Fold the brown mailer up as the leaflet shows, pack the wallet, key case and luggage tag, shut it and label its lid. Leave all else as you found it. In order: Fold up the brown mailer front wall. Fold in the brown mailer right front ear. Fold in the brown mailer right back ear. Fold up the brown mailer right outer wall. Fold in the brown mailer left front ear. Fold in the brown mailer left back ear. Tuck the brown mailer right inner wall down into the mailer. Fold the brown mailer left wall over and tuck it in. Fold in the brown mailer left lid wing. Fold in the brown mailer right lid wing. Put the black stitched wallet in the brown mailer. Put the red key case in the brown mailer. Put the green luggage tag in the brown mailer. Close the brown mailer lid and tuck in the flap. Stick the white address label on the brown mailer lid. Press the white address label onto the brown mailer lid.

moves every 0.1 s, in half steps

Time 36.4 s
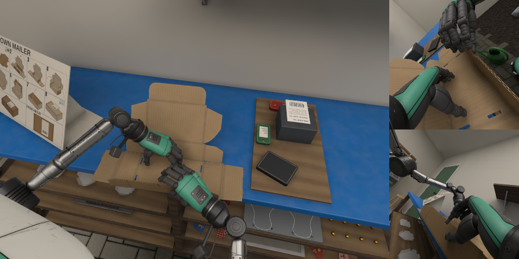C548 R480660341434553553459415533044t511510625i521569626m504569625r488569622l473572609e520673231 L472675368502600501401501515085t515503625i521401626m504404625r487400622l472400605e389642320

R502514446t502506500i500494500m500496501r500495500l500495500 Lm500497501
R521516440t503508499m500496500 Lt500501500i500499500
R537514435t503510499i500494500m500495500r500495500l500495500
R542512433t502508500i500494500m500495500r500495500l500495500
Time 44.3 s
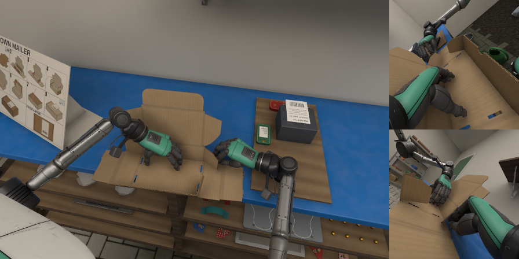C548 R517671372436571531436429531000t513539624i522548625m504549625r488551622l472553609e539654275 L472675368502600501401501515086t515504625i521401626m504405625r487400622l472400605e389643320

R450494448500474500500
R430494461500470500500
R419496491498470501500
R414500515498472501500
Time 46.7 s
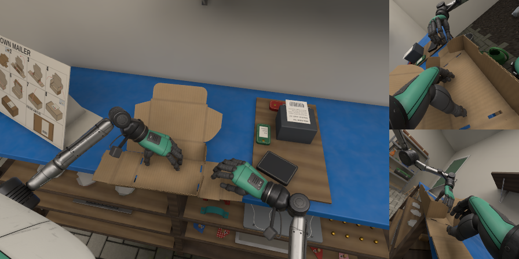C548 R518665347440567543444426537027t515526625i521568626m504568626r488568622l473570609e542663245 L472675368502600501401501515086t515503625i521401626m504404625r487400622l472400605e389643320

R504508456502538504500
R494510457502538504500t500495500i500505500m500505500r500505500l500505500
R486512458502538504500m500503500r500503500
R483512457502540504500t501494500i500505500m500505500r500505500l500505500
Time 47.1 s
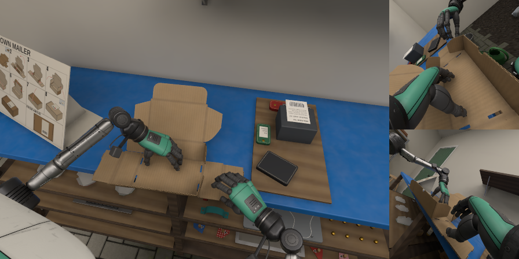C548 R518666339452565559458424550037t514521624i521573626m504573625r488574622l473576610e534667224 L472675368502600501401501515086t515503625i521401626m504404625r487400622l472400605e389643320

R487508466502532504500
R493504485
Rt500499500
hold
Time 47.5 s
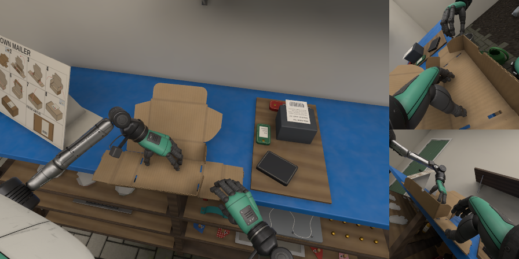C548 R516667335458564565465423553043t515517625i521576626m504576625r488577622l473578610e527667214 L472675368502600501401501514086t515503625i521401626m504404625r487400622l472400605e389643320

R500502504498500501500
hold
hold
R498520510t500498500i500502500m500502500r500502500l500502500 L492530501
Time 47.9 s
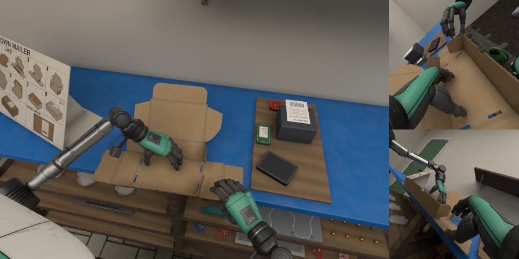C548 R516667335458564564465423554044t515517625i521576626m504576625r488577622l473579610e527667214 L472675368502600501401501515086t515503625i521401626m504404625r487400622l472400605e389643320

R496538515
R493550519t500497500i500503500m500503500r500503500l500503500
R495546522
R496528539t500499500m500501500
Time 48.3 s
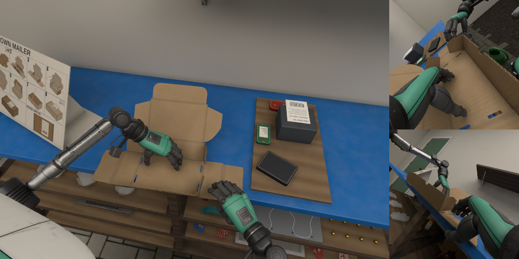C548 R515675339458564564465423553050t515514625i521579626m504579625r488580622l473582610e524669217 L472675368502600501401501515086t515503625i521401626m504404625r487400622l472400605e389643320

R499504555
R508470542e531496534
R520446520499500498500
R533436514496496495500 L492528501
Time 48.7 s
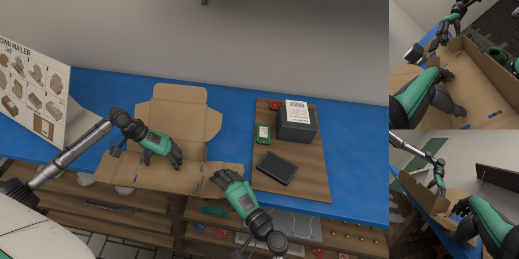C548 R518669345458564564464424554051t516513625i521579626m504579625r488580622l473582610e529669224 L472675368502600501401501515086t515503625i521401626m504404625r487400622l472400605e389642320

R534434526490492493500
R517422534487488491500
R489410534487486491500t499502500
R456414529490486492500t499503500
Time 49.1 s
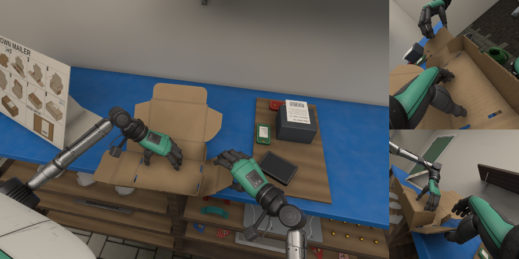C548 R519653350457572555455430556052t515512625i521579626m504579625r488580622l473582610e543662233 L472675368502600501401501515085t515503625i521401626m504404625r487400622l472400605e389642320

R432432524490486493500
R412454520494486496500
R405470519497486499500
R425486514501490502500t500503500
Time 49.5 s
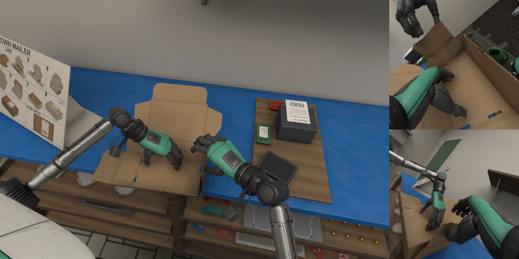C548 R502644353454575548448434554051t514513625i521579626m504579625r488580622l473582610e548658244 L472675368502600501401501515085t515503625i521401626m504404625r487400622l472400605e389642320

R452496511
R481502506t501503499
R494502505
R500502504500500500500
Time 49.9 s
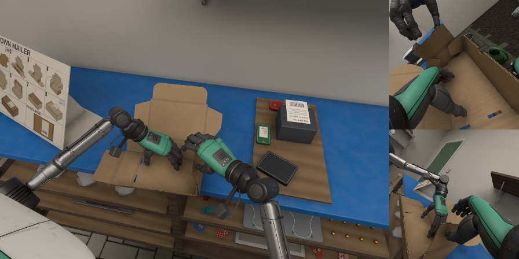C548 R498644354453574548448433553049t514515624i521579626m504579625r488580622l473582610e547659246 L472675368502600501401501515085t515503625i521401626m504404625r487400622l472400605e389642320

R504504500t502502500
R535508486
R567514468
R585526455
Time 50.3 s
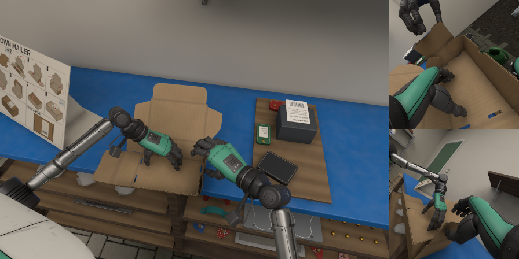C548 R504645351453574548448433553048t515516624i521579626m504579625r488580622l473582610e548659241 L472675368502600501401501515085t515503625i521401626m504404625r487400622l472400605e389642320

R580536449
R555536442t501499501
R525526443497498499500
R486502469491492491500t500498500
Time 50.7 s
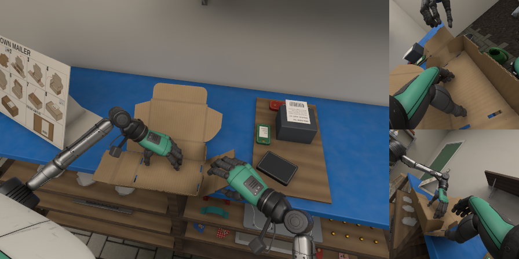C548 R515651338453574547447433553049t516515625i521579626m504579625r488580622l473582610e546659228 L472675368502600501401501515085t515503625i521401626m504404625r487400622l472400605e389642320

R457484502485484481500
R443480528482480475500
R444490541480478476500
R448498550480478476500
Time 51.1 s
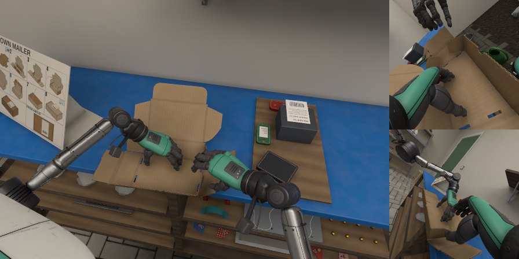C548 R505648342460586531430449551050t516514624i521579626m504579625r488580622l473582610e555652239 L472675368502600501401501515085t515503625i521401626m504404625r487400622l472400605e389642320

R450502554480480476500
R449506556482480475500
R451506553483480477500
R468504536489486485500
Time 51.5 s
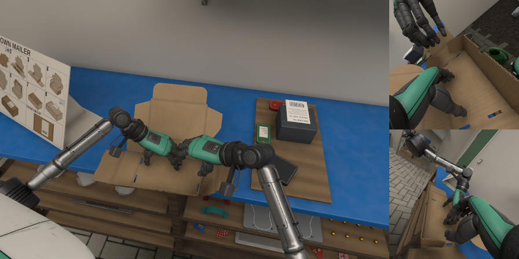C548 R497649350471594517418466546050t516514624i521579626m504579625r488580622l473582610e555646262 L472675368502600501401501515085t515503625i521401626m504404625r487400622l472400605e389642320

hold
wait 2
R500502504
hold
hold
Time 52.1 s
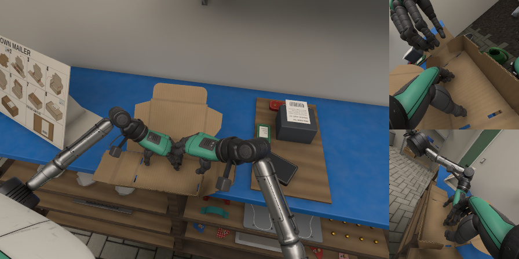C548 R495649352473595515416469545050t516514624i521579626m504579625r488580622l473582610e554645265 L472675368502600501401501515085t515503625i521401626m504404625r487400622l472400605e389642320

R500504504
hold
hold
hold
L488486497
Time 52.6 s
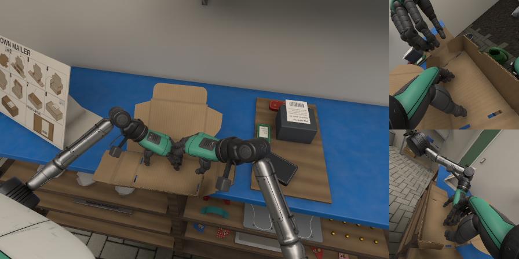C548 R495649352473595515416469545050t516514624i521579626m504579625r488580622l473582610e554646265 L472675368502600501401501515085t515503625i521401626m504404625r487400622l472400605e389642320

L481440493
L480398489
L480388485t500500499m500503500r500501500l500499500
R501498497 L472422477501496493500t500497499i500503499m500504499r500504500l500501501
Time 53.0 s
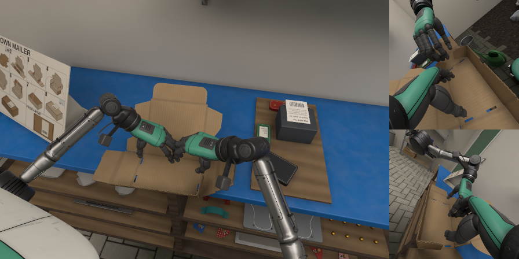C548 R495650353473595515416469545050t516514624i521579626m504579625r488580622l473582610e554646266 L469662367501600500401501514088t515504625i521401626m504401626r487400622l472400605e386639322

L466460474501490487500m500504500l500502501e444512483
L460488470500486480500t500495500i500502499m500505500r500504500l500504502
R495504504499500498500 L460488470500486480500t500494500i500505500m500505500r500504500
R483524525494492487500 L459488468502486479500t500494500i500506500m500505500r500504500l500503501
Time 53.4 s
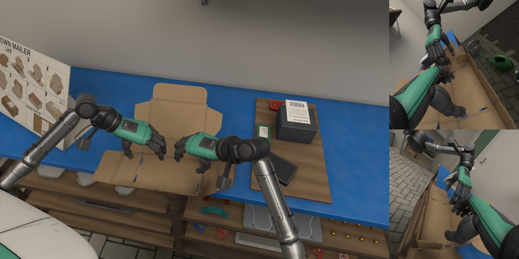C548 R495650353473595515416469545050t516514624i521579626m504579625r488580622l473582610e554645266 L462653361513599502401512506076t515498624i521406625m504408625r487406622l472403606e374643317

R469546547488484474500 L460486470502486479500t500494500i500506500m500505500r500504500l500504502
R461564555485480467500 L458490471502486479500t500494500i500505500m500505500r500504500l500502501
R465574549487480466500 L459490472500486480500t500495500i500506500m500505500r500504500l501504502
R475582533490484474500 L460492470500486480500t500495500i500506500m500505500r500504500l501506502
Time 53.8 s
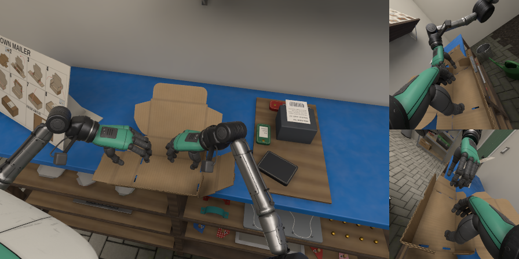C548 R489662362491600504407490536050t515514624i521579626m504579625r488580622l473582610e545643281 L454650355526596506404526497062t515491624i521413625m504414625r487411622l472407608e362648308

R486584517494490481500 L461494467500486480500t500495500i500505500m500505500r500504500l500504501
R495570504 L459500468502486479500t500496500i500505500m500505500r500504500l500505500
R498548501 L459506468502486479500t500496500i501505500m500505500r500504500l500504500
R500530500500500500500 L460514470503486481500t500497500i501505500m500505500r500505500l500505500
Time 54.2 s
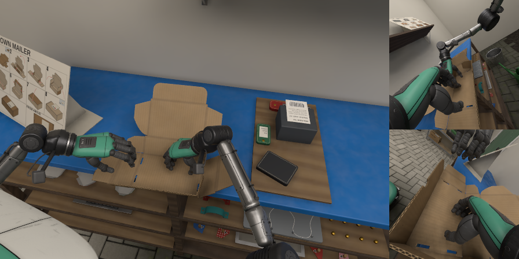C548 R488674364499600500405499532050t516514624i521579626m504579625r488580622l473582610e541644284 L447649350537592510408538489052t515487624i521419625m504420625r487415622l473414609e350651294

R502532499 L461522472501486482500t500496500i500505500m500505500r500505500l500505500
R502534499i499501500 L463528477500486480500i500505500m500505500r500505500l500505500
Rt499502501 L467534480500486480500t500497500i500505500m500505500r500505500l500505500
L467536480502486479500t500497500i500505500m500505500r500505500l500505500
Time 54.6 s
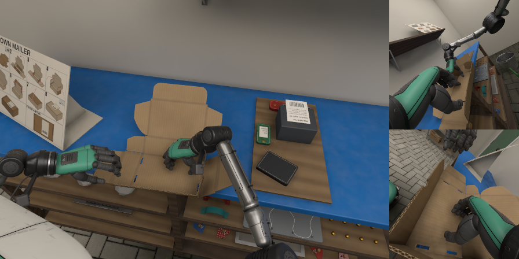C548 R487674364499600501405499532051t515512624i521578625m504579625r488580622l473582610e540644284 L439654343549585516417552480040t515482624i521427625m504427625r488422622l473421609e342653276

Rt499503501i500502500 L469536479502486479500t500496500i500504500m500505500r500506500l500505500
L469536479500486480500t500496500i500505500m500505500r500506500l500505500
Rt499504500i500503500 L472534482501486482500t500496500i500504500m500505500r500506500l500505500
L481524491t500496500i500505500m500505500r500506500l500505500
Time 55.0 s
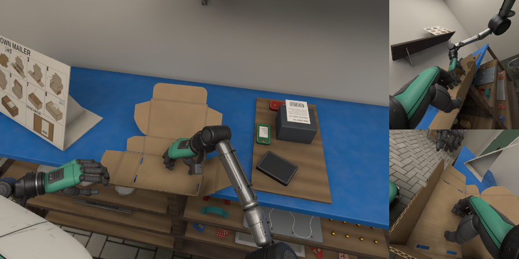C548 R487674364500600501405500532051t515513625i521578625m504579625r488580622l473582610e540644284 L433660338559578523427563473030t515478624i521432625m504433625r488430622l472428609e342656257

Lt500496500i500505500m500505500r500506500l500505500
Rt499504500 L500502504498500501500t500496500i500505500m500505500r500506500l500505500
Rt499504500i500503500 L503506503t500496500i500505500m500505500r500506500l500505500
Rt499505500 L511526495500506496500t500496500i500505500m500505500r500506500l500505500
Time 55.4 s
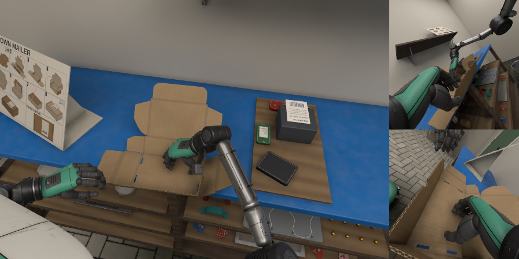C548 R488674364500600501405500532051t515513624i521579625m504579625r488580622l473582610e540644284 L432661337560577524429564472019t515473624i521439625m504440625r488437622l472434609e343657254

L518548485502512490500t500495500i500505500m500505500r500506500l500505500
Ri499503501 L522560481503514488500t500495500i500505500m500505500r500506499l500505500
L523558487504516489500t500495500i500505500m500505500r500506499l500505500
Rt498506500 L525538531501522493500t500495500i500505500m500505500r500506500l500505500
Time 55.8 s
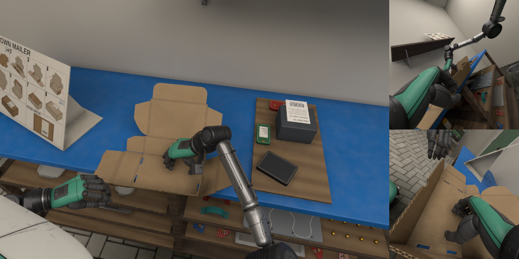C548 R488674364500600501405500532051t515513624i521579625m504580625r488580622l473582610e540644284 L436671334567572520431570480007t515467624i521445626m504446626r487445621l472441609e349661250

Ri500504501 L525514579501528497500t500495500i500505500l500505500
L527496608500530500500t500495500l500505500
L536492604499528503500t500495500l500503500
L561490576499522503500t500495500
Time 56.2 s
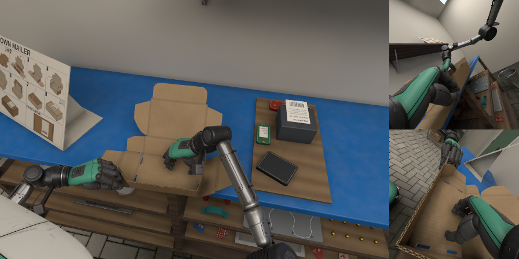C548 R488674364499600501405499532050t515513624i521579625m504580625r488580622l473582610e541644284 L441672350571571506430571494000t515462625i521449626m504449625r488450622l472447609e357665275

L583490544500514500500t500498499i500501499
L594496510500506500500t501488496i499507497m500502499
Rt499507500 L588500491t501494498i500501499m500501499
L557502490i500502500
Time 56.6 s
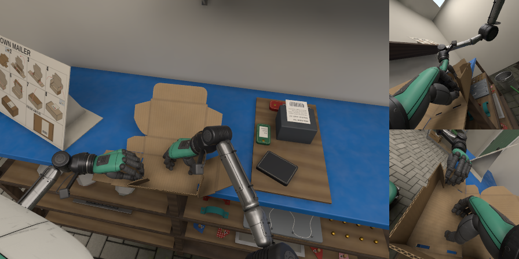C548 R488674364499600501405499532050t515514624i521579626m504580625r488580622l473582610e541644284 L458671353571571501429571498000t515459624i521450625m504451625r488449622l473447609e367666286

Lt501497499
Ri500504500
Rt498506500 L494502507500498500500
L463502521500490500500i499505498m500502500r500504500l500504500
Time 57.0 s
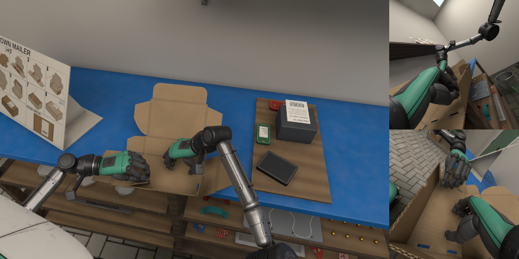C548 R488674364499600501405499532050t515514624i521579625m504580625r488580622l473582610e541644284 L461671352571571502429571498000t515459624i521449626m504450625r488449622l473447609e368666285

L428502535499480498500i499503499m500501500r500500499l500501500
L404504541499474498500r500499500l500499500
L409504537499476498500i500502499r500498500l500498500
L441504525499484498500
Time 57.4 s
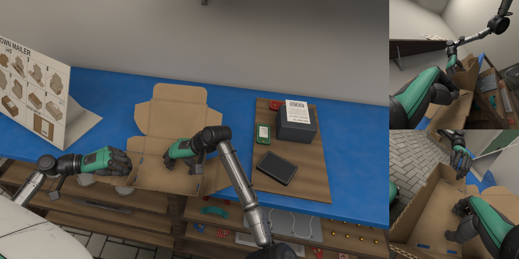C548 R488674364500600501405500532050t515514624i521579625m504580625r488580622l473582610e540644284 L444671359570570513431571488000t515460624i521450626m504451625r487449622l473447609e361665279

L477504513
Rt498507500
hold
Rm500499500
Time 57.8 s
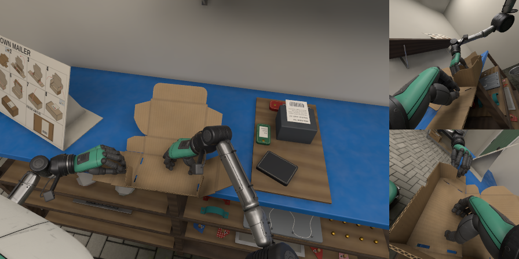C548 R488674364500600501405500532050t515514625i521580625m504580625r488580622l473582610e540644284 L441671360570570515432572486000t515460624i521450625m504451625r487449622l473447609e360665278

Rm500499501
Ri500503501
L501504508
L502506510
Rm499499500
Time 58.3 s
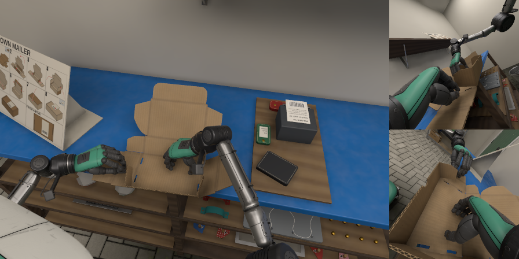C548 R488674364499600501405499532050t515514625i521579626m504579626r488580622l473582610e541644284 L441671361570570515432572486000t515460624i521450625m504451625r487449622l473447609e360665278

Ri500504500
hold
hold
L467504524500490500500e485494496
L440504547500480500500
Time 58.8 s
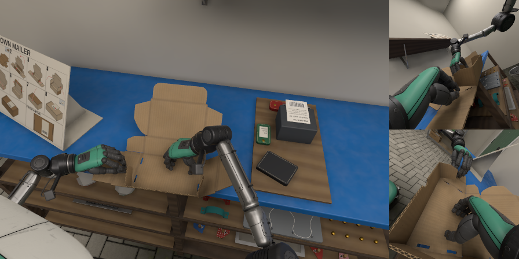C548 R488674364500600501405500532050t515514625i521579625m503579625r488580622l473582610e540644284 L440671362570570516432572485000t515460624i521449625m504451625r487449622l473447609e359665278

Rm501500500 L443506574500474500500
L476506592499474498500
L501506605499474498500
L513506606499474498500
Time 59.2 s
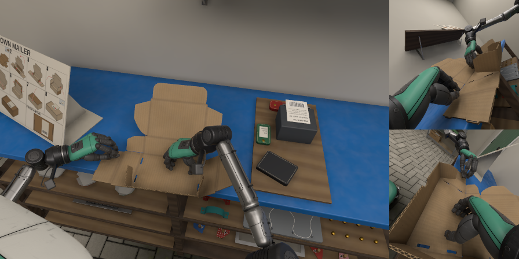C548 R488674364500600501405500532050t515514625i521580625m504579625r488580622l473582610e541644284 L432672378567569528437572473000t515460624i521449625m504451625r487449622l473447609e361665283

L516506607500474500500
Rt497507499 L521508600502476499500
L547510569501492497500
L570508528501510497500
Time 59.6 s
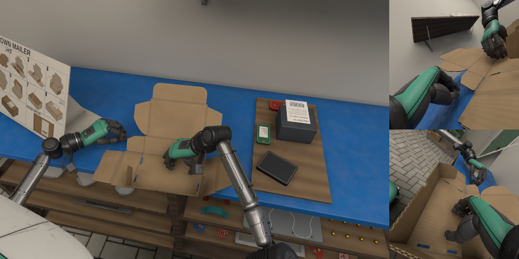C548 R488674364500600501405499532050t515514624i521580625m504579625r488580622l473582610e541644284 L436673397563568537442574465000t515460624i521449625m504451625r487449622l473447609e371663294

L558498487501520502500
L527490462500520504500e483494501
L505486447497520508500e465494490
Ri499503500 L504488441496522506500e468496488
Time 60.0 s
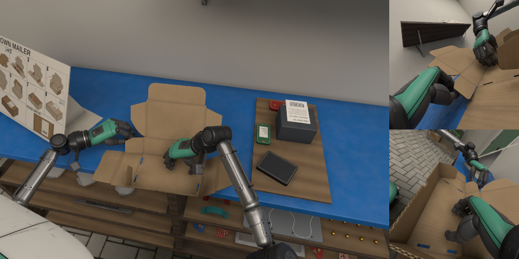C548 R488674364499600501405499532050t515514624i521580625m504579625r488580622l473582610e541644284 L444671392566568530437573472000t515460624i521449625m504451625r487449622l473447609e371662296

L512488433498530505500
L522492427499536503500
Rm500500501 L544494436498540501500
Ri500502501 L565496455498540501500
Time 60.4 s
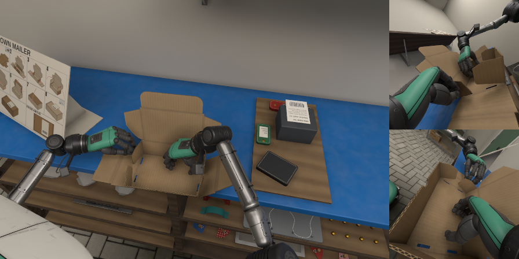C548 R488674364500600501405499532050t515514624i521580625m504579625r488580622l473582610e541644284 L447668377569571515431571486000t515460624i521450625m504451625r487449622l473447609e368662295

L580498483500542500500
L582502502500540500500m500499500
Rt497508500 L567502518498538501500
Rm500501500 L544502524498534501500
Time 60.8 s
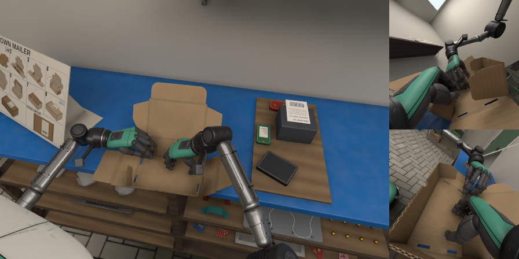C548 R488674364499600501405499532050t515514624i521579626m504579625r488580622l473582610e541644284 L462668372571571496430571505000t515459624i521450625m504451625r488450621l473447609e381656307

L521502521498522501500
hold
hold
Ri500502500 L500502500500500500500
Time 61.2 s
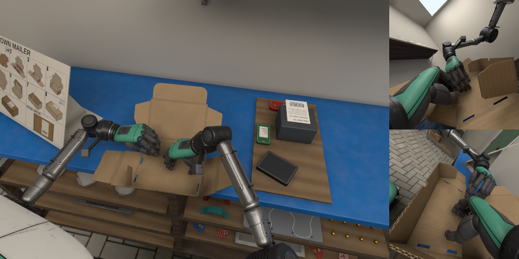C548 R488674364499600501405499532050t515514624i521580626m504579625r488580622l473582610e541644284 L466668374569571486431571514000t515459624i521450625m504450625r488450621l473447609e387651313

L496498482
L493494461
L490490449
L489484450498498501500
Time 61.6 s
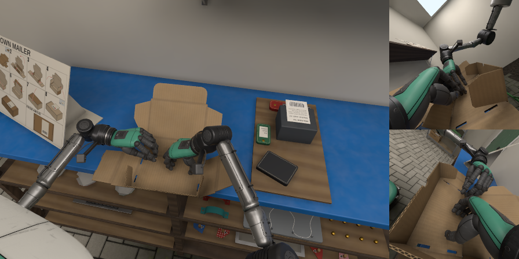C548 R488674364500600500405500532050t515514624i521580625m504579625r488580622l473582610e541644284 L465666367569571486431570514000t515459624i521450625m504450625r488449622l473447609e382656308

L481466473500494504500e452510476
L472448497500488509500
L467434515500484511500
L467438519497482512500
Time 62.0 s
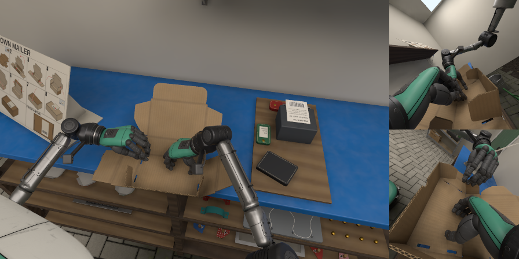C548 R488674364500600500405500532050t515514624i521580625m504579625r488580622l473582610e541644284 L460656364566575492426567510000t515459624i521450625m504450625r488449622l473447609e373656305

L475458522484486509500
R500526500 L484484523471488504500
R498488496 L491498524461490502500
R494442492i500501500 L491500524461490502500
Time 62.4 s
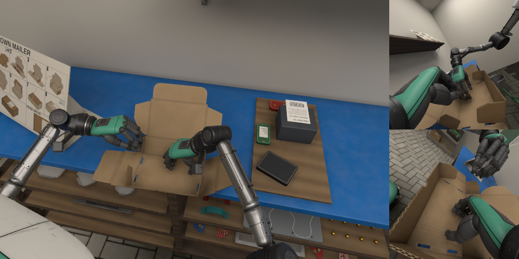C548 R488674364500600500405500532047t513518624i521581625m504580625r488580622l473582610e541644284 L455650368564576486423563492000t515459624i521450625m504450625r488449622l473447609e370653307

R491396489t500501500 L490498522461490502500
R489382481503500503500t502502500i500498500m500497500r500497500l499499500 L490496516461490502500
R481420463506506513500t503504500i500495500m500495500r500495500l499497500 L490496516461490502500
R473464446511512524500t502504500m500495500r500495500l500497500 L490498518461490502500
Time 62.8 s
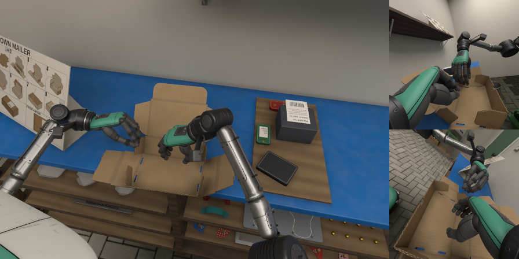C548 R486656361498600501405498532042t513521624i521580625m504578625r488578622l473581610e543640285 L454650371564571472423558473000t515459624i521450625m504450625r488449622l473447609e371651309

R469494435514516531500t501503500i500495500m500495500r500495500l500496500 L491500519461488502500
R470496433515518533500t500503500i500495500m500495500r500495500l500496500 L490500518461488502500
R468494433515518533500t500503500i500495500m500495500r500495500 L489498518461490502500
R465494432514516531500t500503500i500495500m500495500r500495500l500496500 L488498517466490502500
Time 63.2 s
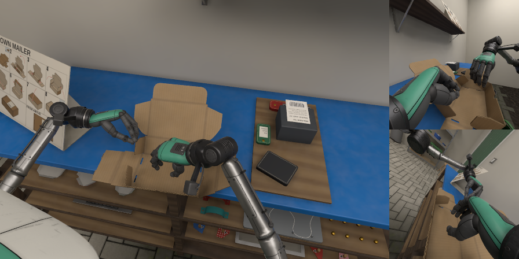C548 R478652348476596514414473542030t515526624i521572625m504571625r488571622l472576610e549649268 L452649374566561457426545451000t515459624i521450625m504450625r488449622l473447609e371650311

R465496432514516531500t500503500i500495500m500495500r500495500l500496500 L494500511477494502500
R468496438511516530500t500504500i500495500m500495500r500495500l500496500
R479498459507510521500t500504500i500495500m500495500r500495500l500496500
Rt500504500i500495500m500495500r500495500l500495500
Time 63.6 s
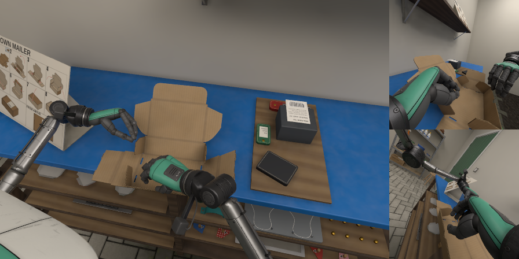C548 R471651336461589525425453548020t515530624i521566625m504564625r488565622l472571610e551654251 L451649375567557452427539444000t515459624i521450625m504450625r488449622l473447609e371649312

Rt500503500i500495500m500495500r500495500l500495500
Rt500504500i500495500m500495500r500495500l500494500
R500500500t500504500i500494500m500495500r500495500l500494500
Rt500504500i500494500m500495500r500495500l500494500
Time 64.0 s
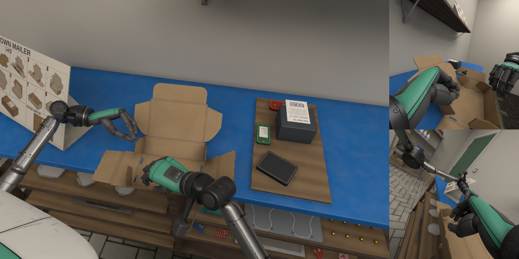C548 R471651336460588525426453547009t515535624i521559626m504558626r488558622l472564610e551655251 L451649376567557452427539444000t515459624i521450625m504450625r488449622l473447609e371649312

Rt500504500i500494500m500494500r500495500l500494500 L499498498
R500498496t500504500i500494500m500494500r500494500l500494500 L498498496
R501498493t500504500i500495500l500494500 L498498495
Rt500505500l500495500
